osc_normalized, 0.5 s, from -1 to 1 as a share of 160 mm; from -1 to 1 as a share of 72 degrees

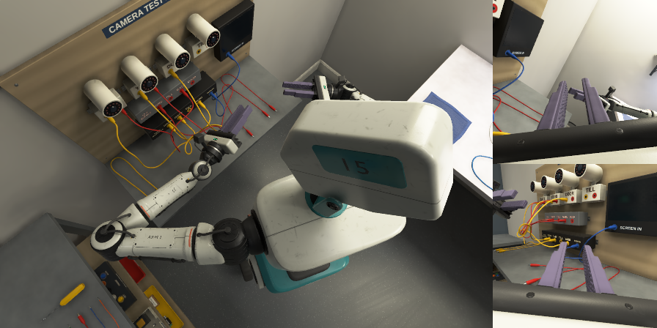R 554 -148 144, 32 94 11, 94 -30 -13, 29. L 451 67 248, 63 -77 0, -61 -51 61, 27. Base. Camera 2 248 1038, 31 -15 -94, -32 -95 4

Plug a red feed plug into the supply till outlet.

[-0.065, 0.047, -0.041, -0.138, -0.055, 0.193, 0.55, -0.166, 0.095, -0.187, 0.159, 0.054, -0.161, 0.58, 0.000, 0.000, 0.000]
